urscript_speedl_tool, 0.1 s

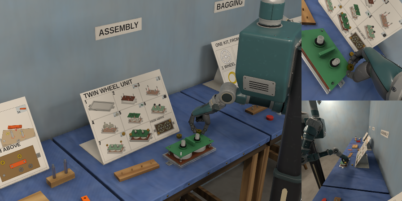R 218 912 1538, 0 100 0, -90 0 43, 20, tips 15 30 124, 24 64 126, 6 65 126, -10 40 59, -21 40 54. Base. Camera 980, 0 45 89, 100 -1 0

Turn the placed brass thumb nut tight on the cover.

speedl(in_tool([-0.002, 0.002, 0.003, -0.01, 0.03, -1.92]), a=5)
rq_move(194)
set_thumb([0.000, -0.011, 0.000])
set_index([0.005, 0.014, -0.004])
set_middle([0.000, 0.000, 0.000])
set_ring([0.000, 0.000, 0.000])
set_little([0.000, 0.000, 0.000])
set_base([0.000, 0.000, 0.00])
